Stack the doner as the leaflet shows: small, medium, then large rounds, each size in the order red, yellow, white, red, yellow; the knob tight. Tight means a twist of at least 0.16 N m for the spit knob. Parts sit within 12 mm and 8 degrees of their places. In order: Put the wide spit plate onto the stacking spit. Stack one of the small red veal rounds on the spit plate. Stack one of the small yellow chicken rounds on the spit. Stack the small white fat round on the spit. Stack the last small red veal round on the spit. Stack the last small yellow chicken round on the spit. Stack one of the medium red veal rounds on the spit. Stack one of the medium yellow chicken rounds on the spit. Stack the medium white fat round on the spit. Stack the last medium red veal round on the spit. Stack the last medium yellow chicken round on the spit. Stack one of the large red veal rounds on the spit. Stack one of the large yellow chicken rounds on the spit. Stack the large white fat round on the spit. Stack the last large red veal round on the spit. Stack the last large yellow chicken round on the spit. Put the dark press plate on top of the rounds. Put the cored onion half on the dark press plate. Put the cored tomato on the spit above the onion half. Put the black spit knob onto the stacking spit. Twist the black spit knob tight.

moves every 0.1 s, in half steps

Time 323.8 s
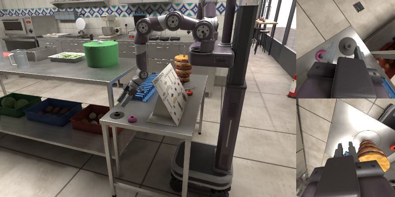C525 R606579698500598521525521406021e605462652 L454637528440575474456496590060e497525541

R522426483480516502500 L493538535491502508500
R530394469480520502500 L495538536489500507500
R530380453486520501500 L498524524493500505500
R526384443491518499500
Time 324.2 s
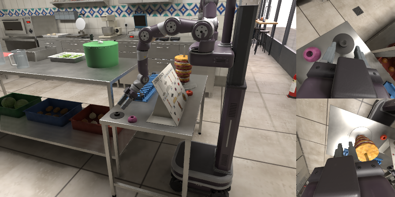C525 R611560692500600510512510401021e607454637 L452644535436570468456501590060e499535550

R522406446497514498500
R516432456501510498500
R510462475
R505486491
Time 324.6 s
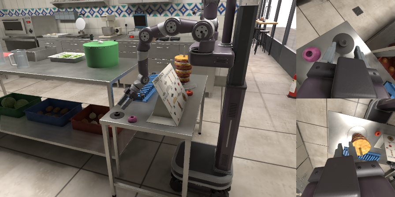C525 R613544683501600510504510401021e606449621 L453645535436570469457500590060e499535550

hold
hold
hold
hold
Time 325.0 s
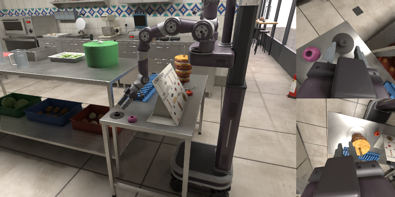C525 R614544683501600509504509401021e606449621 L453645535436570469457500590060e499535550

R505498496 L501500498
R505496496 L500500496
hold
R502498497
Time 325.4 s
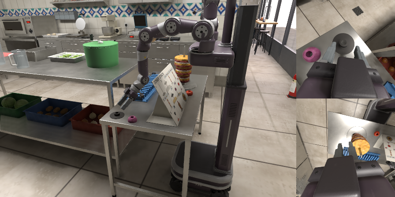C525 R614544683501600509504509401021e606449620 L452645534436570469457500590060e499536550

hold
hold
L492514491499500502496
L483530481499500502493
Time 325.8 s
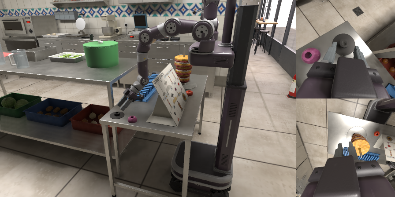C525 R614544683501600509504509401021e606449620 L451647533436570468456501590053e499537549

L475536479
L472534481502500501496
L477524487
L484514491
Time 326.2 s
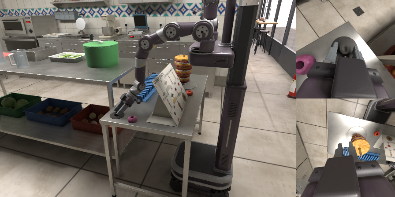C525 R614544682501600509504509401021e606449620 L446654530435570469456500590049e498546544

L491506495
hold
hold
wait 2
L503498499500500500460
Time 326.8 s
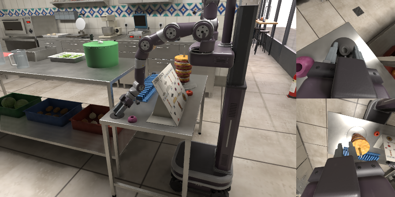C525 R614544682501600509504509401021e606449620 L445655530435570469457500590049e498547544

L503498499500500500460
L501498498500500500463
hold
L500494500
L503472506500504500500
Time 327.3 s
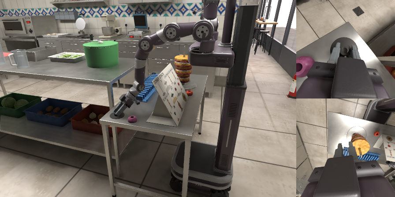C525 R614544682501600509504509401021e606449620 L445654530435570469457500590035e498547544

L506444517501510498500
L518428552502528497500
L530422589502546497500
L538426605503556495500
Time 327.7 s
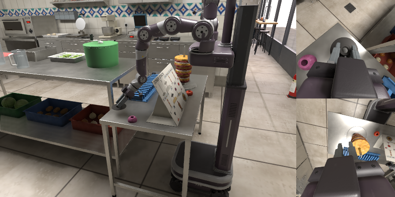C525 R614544682501600509504509401021e606449620 L449641541432571483476500597035e498531548

L544432608506558494500
L546436608507558495500
L549436607507560495500
L554438603507558495500
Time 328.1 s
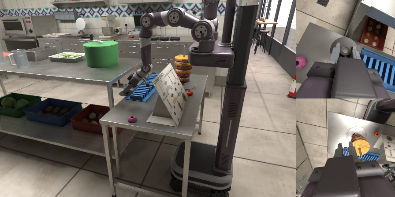C525 R614544682501600509504509401021e606449620 L459627564435575515519496598035e503515553

L559438601509558496500
L565436603509560496500
L568434602509560496500
L572434599508560498500
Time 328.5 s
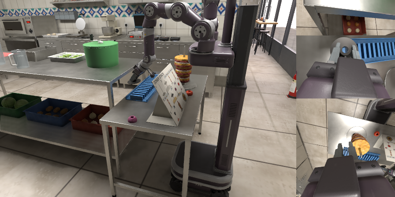C525 R614544683501600509504509401021e606449620 L472614587451575545558489581035e509502556

L576432597510560499500
L584432595510560499500
L588432592509560501500
L591432587509558501500
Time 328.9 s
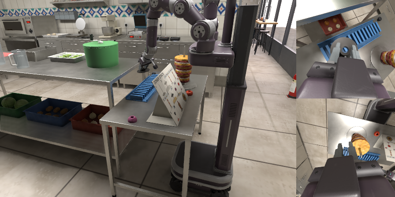C525 R614544683501600509504509401021e606449620 L489600607475572565586485549035e516491560

L593434584509558501500
L596432581511558502500
L597432579510556503500
L599434576510556503500
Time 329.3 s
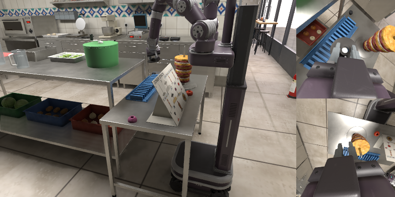C525 R614544683501600509504509401021e606449620 L509586626504568574599485508035e526483565

L600436572508556502500
L601434570507556504500
L602434568509556505500
L605438566509556505500
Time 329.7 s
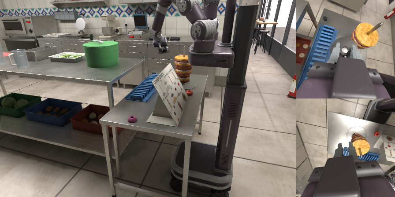C525 R614544683501600509504509401021e606449620 L531573642532565569594488467035e535478570

L607440562509556505500
L610444561506558506500
L610452557504558509500
L611468552503556511500
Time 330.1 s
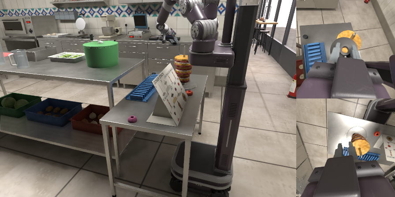C525 R614544683501600509504509401021e605449620 L554563655555565552572494431035e545479578

L606482548503554511500
L587500534503546511500
L561512519502532508500
L533510507501518503500
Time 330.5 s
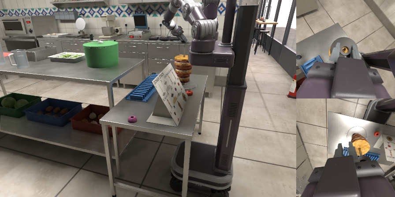C525 R614544683501600509504509401021e605449620 L573563663564570532546499411035e552487587

L512502500502506501500
L501496498502500501500
hold
hold
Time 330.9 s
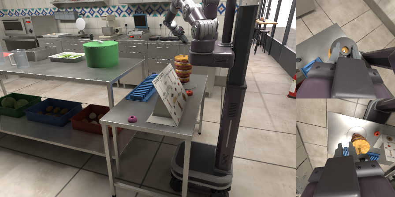C525 R614544682501600509504509401021e605449620 L574563664564570531543500410035e553489588

L499508497
L498520496
L498530496
L499538497
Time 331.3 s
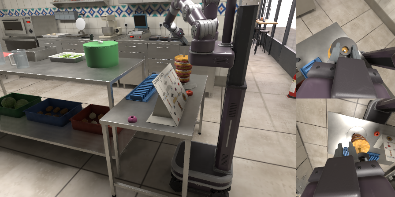C525 R614544683501600509504509401021e605449620 L574568664564570531543500410035e552491589

L499554497
L501568498
L499574497
L499572497
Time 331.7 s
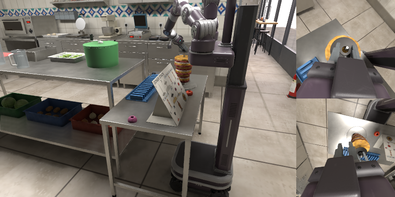C525 R614544683501600509504509401021e605449620 L574582664565570531543500410035e551500593

L499558497
L501538498500500500520
L500520496500500500500
L500506496
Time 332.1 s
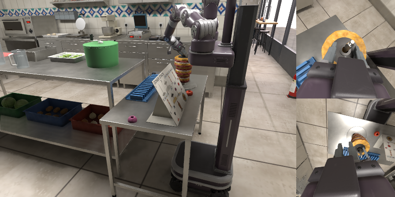C525 R614544683501600509504509401021e605449620 L574591664565570531543500410055e551507595

hold
hold
L483480490
L460462477
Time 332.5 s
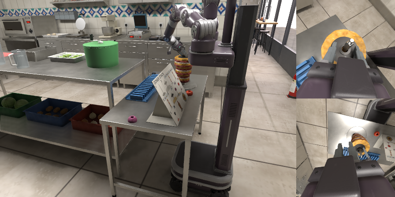C525 R614544683501600509504509401021e605449620 L572590663565570531543500410055e550505594

L433458459498496499500
L414466441498490496500
L403490428498484496500
L399514419496480495500
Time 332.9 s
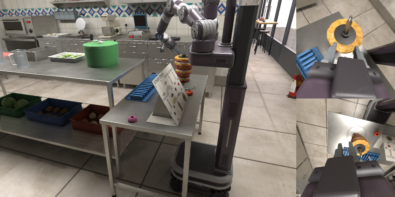C525 R614544682501600509504509401021e605449620 L555584652563569535550498413055e540496586

L401530415496476495500
L405538413496476495506
L409544406495474497500
L413546403495474497505
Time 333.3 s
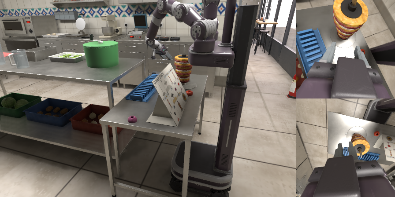C525 R614544683501600509504509400021e606449620 L534592633558568545565494424061e526496576

L416548401495472497500
L422548399497472498505
L428548393497470498500
Re498500499 L432548389497470498505e434522430
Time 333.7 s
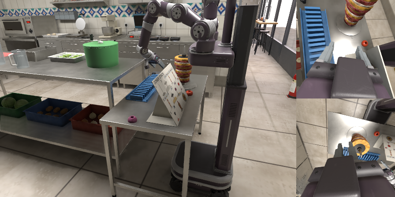C525 R614544683501600509504509400021e606449620 L517602612549567555580490440071e512500563

L435548389497470498500
L439548386497470498505
L441548383497468501500
L444546382497466501504
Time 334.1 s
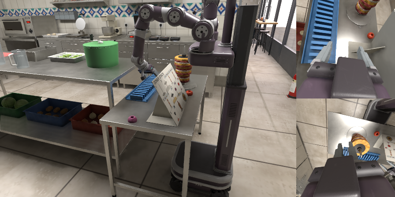C525 R614544683501600509504509400021e606449620 L503613588537568564591488460081e499507545

L448546382497466501500
L449546380498466503500
L451546377498466503500
L454546376497464505500
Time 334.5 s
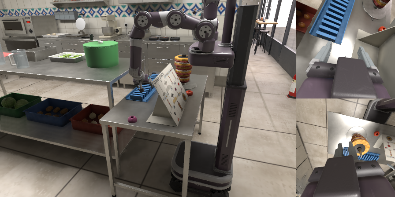C525 R614544682501600509504509400021e606449620 L493621565521568570598489481085e494515521

L457546375497464505500
L459546375497464505500
L461546376498462508500
L462548374498460508500
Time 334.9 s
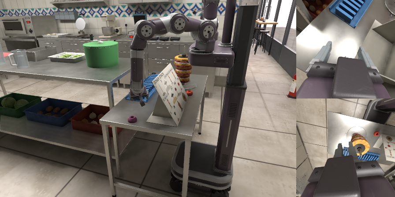C525 R614544682501600509504509401021e606449620 L483633536496569572599493511085e496525497

L465548373496460507500
L471546379495462509500
L479540400495468509500
L487532427497476505500
